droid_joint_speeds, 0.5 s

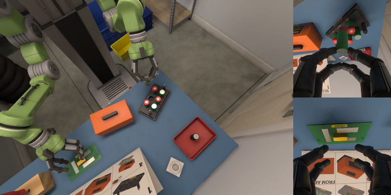R joints 20 -13 52 84 46 -109 -71, 574 -326 76, 57 0 -82, 2 100 2, 56, tips 18 -36 146, 18 35 146, -18 36 146, -18 -36 146. L joints -5 -28 73 92 143 129 32, 512 113 173, 53 -22 -82, 38 92 0, 18, tips 18 17 145, 18 -18 145, -18 -5 140, -18 5 141. Torso joints 657. Base. Camera 754 -31 675, -32 17 -93, 61 79 -7

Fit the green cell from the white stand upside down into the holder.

[0.00, -0.01, -0.01, 0.01, -0.02, 0.01, -0.04, 0.56, 0.000, 0.000, 0.000, 0.000, 0.000, 0.000, 0.000, 0.000, 0.000, 0.000, 0.000, 0.000, 0.00, 0.00, 0.00, 0.00, 0.00, 0.00, 0.00, 0.97, 0.000, 0.000, 0.000, -0.002, 0.001, -0.002, 0.000, 0.000, 0.000, 0.000, 0.000, 0.000, 0.000, 0.000, 0.000, 0.000]
